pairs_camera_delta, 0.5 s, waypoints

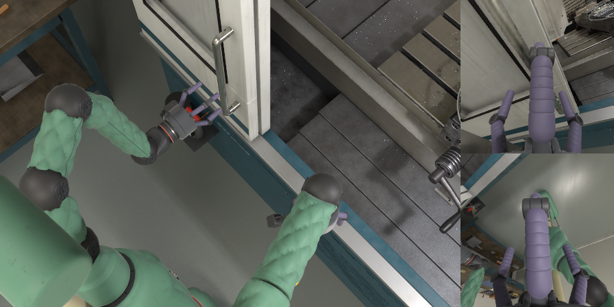R 189 169 1475, 6 39 92, 66 68 -32, 102. L -48 -158 1815, 75 -63 21, 66 68 -32, 93. Camera 2778, -6 -38 -92

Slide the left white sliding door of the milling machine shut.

R: position x=+1 y=+0 z=-1 rotation rx=+0.1 ry=+0.0 rz=+0.0 grip=+1 | L: position x=+38 y=-33 z=+11 rotation rx=-0.5 ry=-0.1 rz=+0.0 grip=-20
